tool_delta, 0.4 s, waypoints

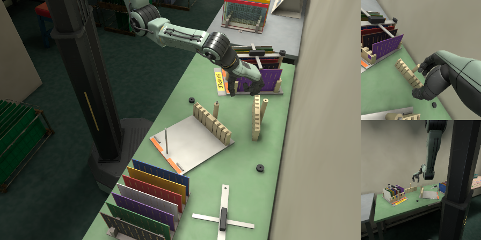R 238 695 795, 3 100 1, 99 -3 14, 56, tips 19 18 149, 30 94 150, 8 94 150, -14 49 80. Base. Camera 901, 0 73 68, 100 1 0

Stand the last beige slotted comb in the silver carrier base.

R506601540499498543501t500500500i500500500m500500500r500500500
